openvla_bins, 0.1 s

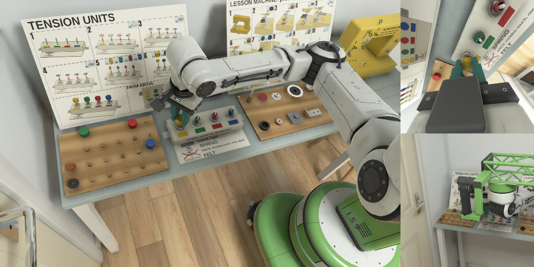R -57 -44 785, -12 55 83, 85 49 -21, 25. Base. Camera 704, 12 -54 -83

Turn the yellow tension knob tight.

128 128 128 128 128 129 51 128 128 128
